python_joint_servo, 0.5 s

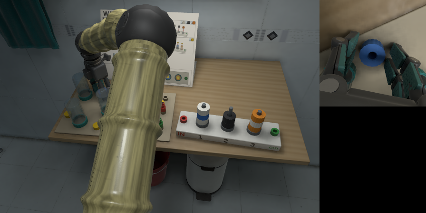R joints 117 -7 48 75 -47 -61 87, 782 224 31, 0 -1 -100, -46 -89 1, 58. Torso joints 583. Base. Camera 159 -322 722, 63 29 -72, 36 -93 -6
arm.servo_j([2.034, -0.124, 0.844, 1.301, -0.821, -1.058, 1.516])
arm.gripper.move(0.058)
torso.move(0.583)
base.move(0.000, 0.000, 0.000)

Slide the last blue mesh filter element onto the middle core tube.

arm.servo_j([2.031, -0.115, 0.857, 1.303, -0.834, -1.068, 1.521])
arm.gripper.move(0.036)
torso.move(0.582)
